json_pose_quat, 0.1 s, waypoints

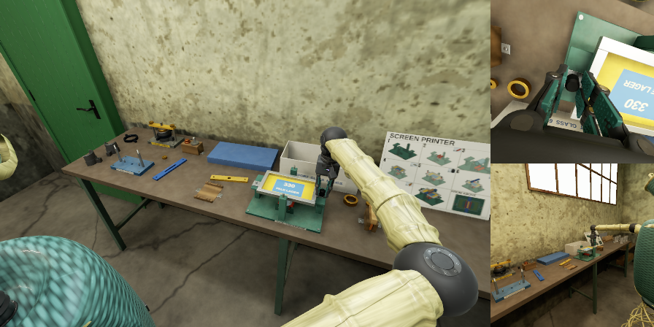R 876 -235 134, 0 1 -100, -21 98 1, 24. Base. Camera 139 -385 762, 66 48 -57, 56 -83 -4
{"arm": {"position": [0.876, -0.235, 0.134], "rotation": [0.001, 0.106, -0.994, -0.003], "gripper": 0.024}, "base": [0.000, 0.000, 0.000]}

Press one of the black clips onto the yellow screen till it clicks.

{"arm": {"position": [0.876, -0.234, 0.135], "rotation": [0.001, 0.102, -0.995, -0.005], "gripper": 0.032}}
